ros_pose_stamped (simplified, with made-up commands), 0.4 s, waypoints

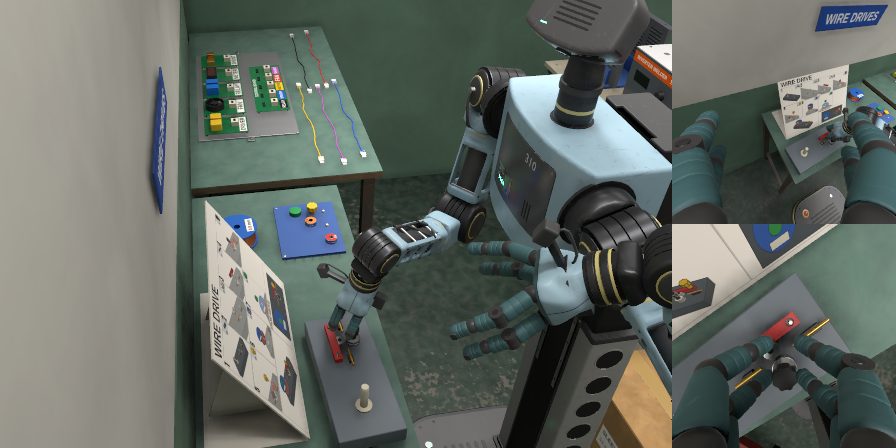R 408 -31 88, 21 -14 -97, -54 -84 0, 18, tips 19 -17 131, 19 17 131, -19 19 131, -19 -18 131. L 328 332 510, 74 -44 -51, -45 -89 10, 112, tips 19 66 131, 19 -66 131, -19 -66 131, -19 66 131. Base. Camera 596 837 1056, -15 -77 -62, -98 18 1
right_pose: {position: {x: 0.4082, y: -0.0313, z: 0.0882}, orientation: {x: 0.952, y: -0.279, z: 0.122, w: 0.036}}
right_gripper: {position: 0.0179}
right_thumb: {thumb_x: 0.0186, thumb_y: -0.0172, thumb_z: 0.1311}
right_index: {index_x: 0.0186, index_y: 0.0168, index_z: 0.1314}
right_middle: {middle_x: -0.0186, middle_y: 0.0187, middle_z: 0.1314}
right_ring: {ring_x: -0.0186, ring_y: -0.0179, ring_z: 0.1313}
left_pose: {position: {x: 0.3279, y: 0.3318, z: 0.5105}, orientation: {x: 0.850, y: -0.180, z: 0.469, w: 0.157}}
left_gripper: {position: 0.1117}
left_thumb: {thumb_x: 0.0186, thumb_y: 0.0661, thumb_z: 0.1310}
left_index: {index_x: 0.0186, index_y: -0.0661, index_z: 0.1310}
left_middle: {middle_x: -0.0186, middle_y: -0.0661, middle_z: 0.1310}
left_ring: {ring_x: -0.0186, ring_y: 0.0662, ring_z: 0.1310}
base: {forward: 0.0000, left: 0.0000, turn_left: 0.000}

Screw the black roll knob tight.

right_pose: {position: {x: 0.4083, y: -0.0304, z: 0.0889}, orientation: {x: 0.952, y: -0.278, z: 0.122, w: 0.036}}
right_gripper: {position: 0.0344}
right_thumb: {thumb_x: 0.0186, thumb_y: -0.0252, thumb_z: 0.1311}
right_index: {index_x: 0.0186, index_y: 0.0258, index_z: 0.1314}
right_middle: {middle_x: -0.0186, middle_y: 0.0165, middle_z: 0.1280}
right_ring: {ring_x: -0.0186, ring_y: -0.0195, ring_z: 0.1286}
left_pose: {position: {x: 0.3280, y: 0.3320, z: 0.5104}, orientation: {x: 0.850, y: -0.180, z: 0.469, w: 0.157}}
base: {forward: 0.0000, left: -0.0002, turn_left: 0.000}
